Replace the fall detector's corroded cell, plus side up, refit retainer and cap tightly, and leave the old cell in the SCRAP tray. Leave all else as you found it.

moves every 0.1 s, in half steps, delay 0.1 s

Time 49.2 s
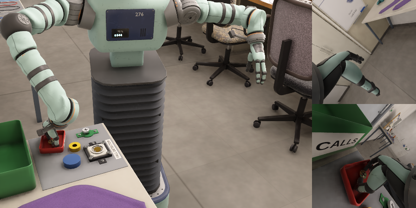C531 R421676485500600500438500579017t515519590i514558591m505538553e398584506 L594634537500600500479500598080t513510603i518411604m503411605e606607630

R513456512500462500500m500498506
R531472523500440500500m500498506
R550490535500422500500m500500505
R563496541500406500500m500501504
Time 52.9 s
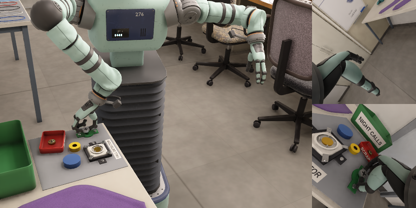C531 R446675501500600500411500455010t514523590i515554590m506537559e423574504 L594634537500600500479500598080t513510603i518411604m503411605e606607630

R503460494
R509466481m500500497
R518482462e501496501
R527494446
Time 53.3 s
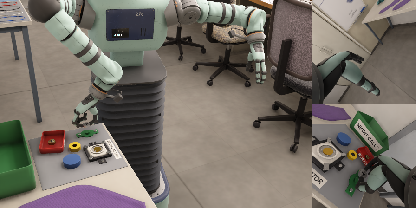C531 R448669496500600500411500455010t514523591i515554591m506537555e422570505 L594634537500600500479500598080t513510603i518411604m503411605e606606630

R537498431m500500498
R539498428
R534496436
R526498451
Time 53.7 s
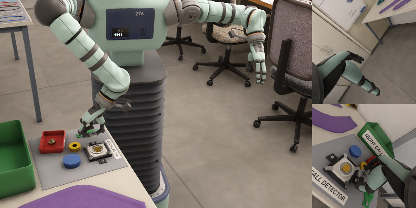C531 R457669481500600501411500455010t514523591i515554591m506537554e427573504 L594634537500600500479500598080t513510603i518411604m503411605e606606630

R517502464
R509508478
R504516493
R500514500
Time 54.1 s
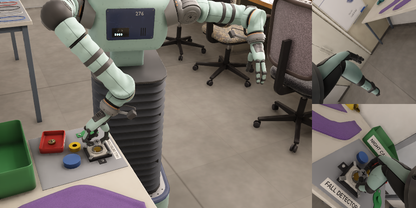C531 R460672475500600501411500455010t514523591i515554591m506537553e431576504 L594634537500600500479500598080t513510603i518411604m503411605e606606630

hold
hold
hold
R494502503
R493506505
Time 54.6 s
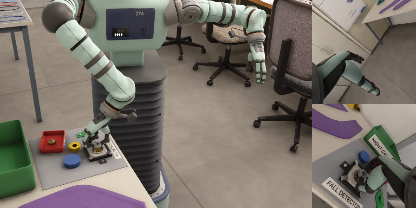C531 R460673475500600500411500455010t514523591i515554591m506537553e431577504 L594634537500600500479500598080t513510603i518411604m503411605e606606630

R493508505
R494510503
R499508501
R499504501
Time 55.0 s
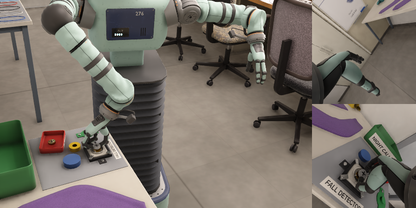C531 R459675476500600501411500455010t514523591i515554591m506537553e431579504 L594634537500600500479500598080t513510603i518411604m503411605e606606630

R497502503
hold
hold
R497500500t500506498i501494498m500501499
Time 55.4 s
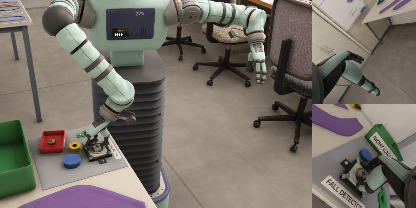C531 R459676476500600500411500455010t515523591i515554591m506537553e431579504 L594634537500600500479500598080t513510603i518411604m503411605e606606630

Rt500502499i500498499m500500499
Rt500499500i500501500m500499500
R496500502t500498500i500501500m500499501
R496498502t500498500i500502500
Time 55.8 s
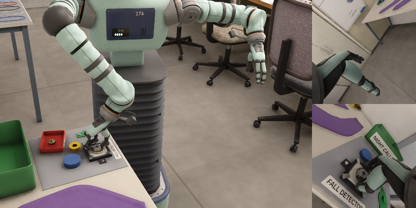C531 R459676476500600500411500455012t515522590i515555591m506537553e431579504 L594634537500600500479500598080t513510603i518411604m503411605e606606630

R496496502t499497500i499502500
R499488501t499496500i499504500
R500480503
R503478506m500500501
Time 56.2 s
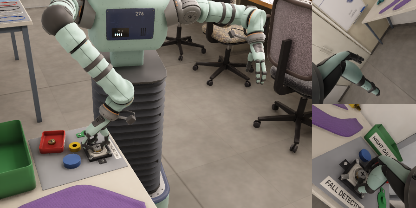C531 R459674476500600500411500455017t514518590i514558591m506537554e430578504 L594634537500600500479500598080t513510603i518411604m503411605e606606630

R507482507t500501500m500500504
R513488507i500501501m500500505
R519494509m500500505
R516502509m500500505
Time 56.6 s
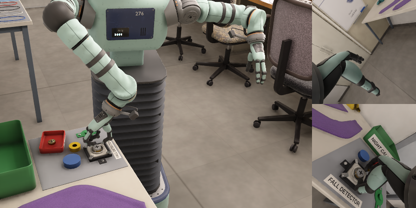C531 R462672477500600500411500455017t514519590i514560591m506536559e433576504 L594634537500600500479500598080t513510603i518411604m503411605e606606630

R509506505
R503508503
R500510503
R499512501
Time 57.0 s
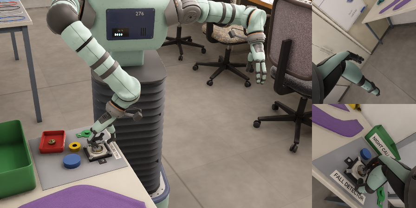C531 R464674478500600500411500455017t514519590i514560591m506536562e434578504 L594634537500600500479500598080t513510603i518411604m503411605e606606630

R499514501
R499512501
Ri499501503
hold
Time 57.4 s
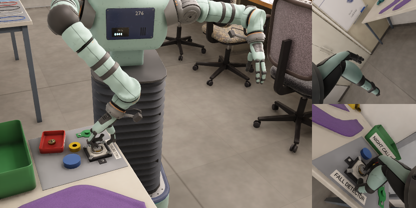C531 R463674478500600500411500455017t514519590i514559589m506536562e435579504 L594634537500600500479500598080t513510603i518411604m503411605e606606630

R499510501i499501504
R499508501t499496500i498506504
R499496501t498492500i498512504
R496482502501496499500i497514504
R482474502500486500500i498513503
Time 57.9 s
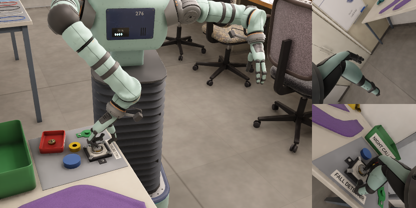C531 R464673478500600500411500454027t513512591i513568593m506536562e434577504 L594634537500600500479500598080t513510603i518411604m503411605e606606630

R465472503500474500500t500498500i499504500
R442480507500464500500i501497498
R424492509500456500500i501495498
R422498508501456499500
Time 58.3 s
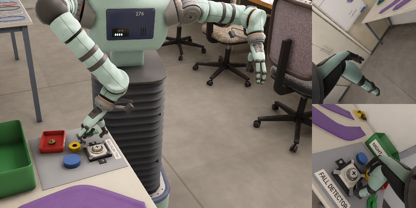C531 R452669479500600499427499432030t512511591i513570592m506536562e423569505 L594634537500600500479500598080t513510603i518411604m503411605e606606630

R431498507501460499500
R449498505500470500500
R469498504500482500500
R483498504500492500500
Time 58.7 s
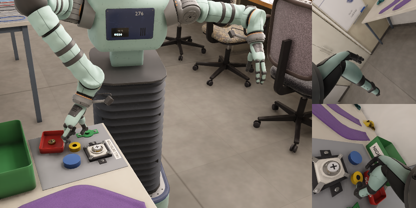C531 R441669480501600500445500417029t512511591i513568591m506536562e411565507 L594634537500600500479500598080t513510603i518411604m503411605e606606630

hold
hold
hold
R499508501
R499518501
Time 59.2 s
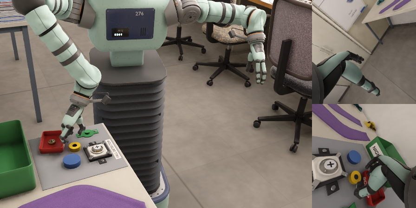C531 R440670480500600500445500416029t513511591i513568591m506536562e411566507 L594634537500600500479500598080t513510603i518411604m503411605e606606630

R497518500
R499516499
R499520501
R499520501
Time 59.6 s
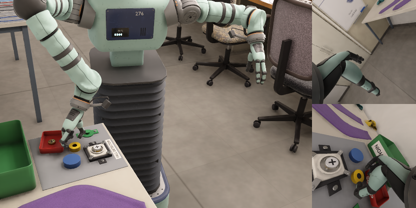C531 R440674479500600500445500416029t513511591i513568591m506536562e412570505 L594634537500600500479500598080t513510603i518411604m503411605e606606630

R497516500
R499512501
R497506503
hold
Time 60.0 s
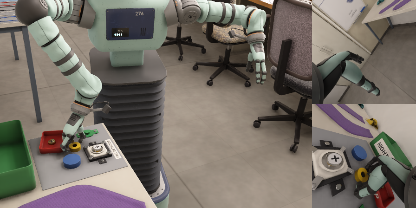C531 R440678479500600500445500416029t513511591i513568591m506536562e413573504 L594634537500600500479500598080t513510603i518411604m503411605e606606630

hold
hold
Rt501505500i501495500
hold
Ri501495500
